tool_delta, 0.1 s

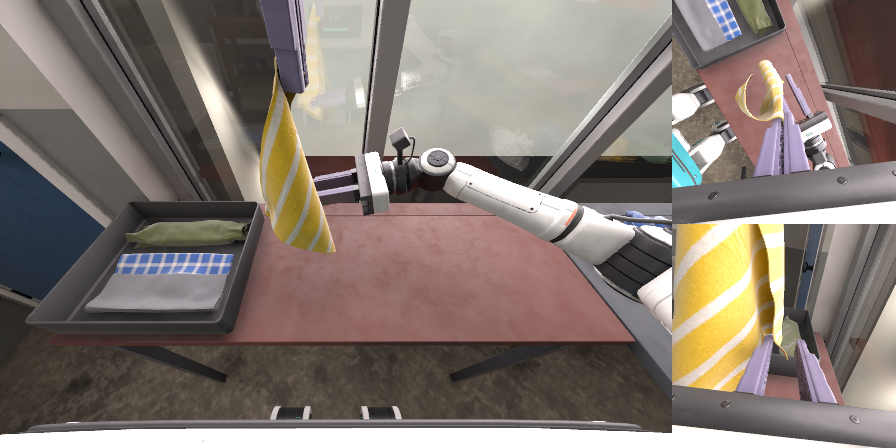R -71 299 342, -98 21 -2, -2 0 100, 30. L -46 80 289, 0 98 21, 26 -20 94, 2. Base. Head 0 49. Camera 1281, 0 75 66, 100 0 0

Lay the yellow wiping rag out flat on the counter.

R500500500500500500500 L500500500500500500498 B500500500
